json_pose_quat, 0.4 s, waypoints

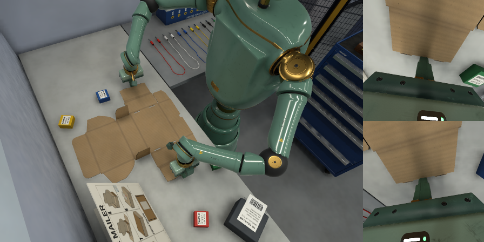R 460 -283 19, 0 -15 -99, 100 2 0, 0. L 454 276 19, -1 14 -99, -100 -2 1, 0. Base. Camera 697 507 945, -33 -43 -84, -87 48 10
{"right": {"position": [0.460, -0.283, 0.019], "rotation": [0.054, 0.700, 0.710, -0.052], "gripper": 0.000}, "left": {"position": [0.454, 0.276, 0.019], "rotation": [0.047, -0.710, 0.700, 0.053], "gripper": 0.000}, "base": [0.000, 0.000, 0.000]}

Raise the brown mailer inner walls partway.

{"right": {"position": [0.460, -0.269, 0.047], "rotation": [0.042, 0.700, 0.712, -0.043]}, "left": {"position": [0.453, 0.261, 0.048], "rotation": [0.035, -0.711, 0.701, 0.041]}}
